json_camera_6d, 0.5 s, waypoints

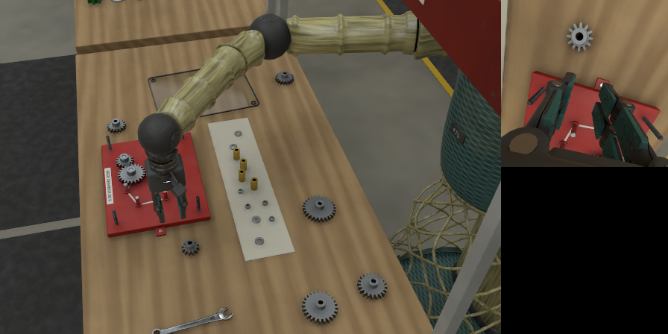R -186 96 1336, 1 71 71, -97 17 -17, 35. Base. Camera 1090, 0 -71 -71
{"arm": {"position": [-0.186, 0.096, 1.336], "rotation": [0.241, 0.685, -0.688, -0.970, 0.174, -0.167], "gripper": 0.035}, "base": [0.000, 0.000, 0.000]}

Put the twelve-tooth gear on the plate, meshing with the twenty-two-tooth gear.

{"arm": {"position": [-0.140, 0.155, 1.308], "rotation": [0.136, 0.694, -0.707, -0.991, 0.102, -0.090], "gripper": 0.035}, "base": [0.000, 0.000, 0.000]}
